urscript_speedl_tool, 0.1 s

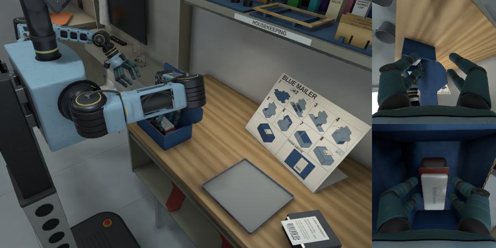R -56 734 957, 0 100 0, -79 0 -62, 58, tips 18 -37 131, 19 38 131, -19 37 131, -19 -37 131. L -230 629 1149, 57 81 -17, 37 -7 93, 55, tips 19 36 131, 19 -35 131, -19 -36 131, -19 36 131. Base. Camera 1642, 3 61 79, 100 -4 0

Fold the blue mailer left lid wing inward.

speedl(in_tool([0.000, 0.000, 0.000, 0.00, 0.00, 0.00]), a=5) # right
rq_move(113) # right
set_thumb([0.000, 0.012, 0.000]) # right
set_index([0.000, 0.000, 0.000]) # right
set_middle([0.000, 0.000, 0.000]) # right
set_ring([0.000, 0.000, 0.000]) # right
speedl(in_tool([0.000, 0.000, 0.000, 0.00, 0.00, 0.00]), a=5) # left
rq_move(130) # left
set_thumb([0.000, 0.000, 0.000]) # left
set_index([0.000, 0.000, 0.000]) # left
set_middle([0.000, 0.000, 0.000]) # left
set_ring([0.000, 0.000, 0.000]) # left
set_base([0.000, 0.000, 0.00])
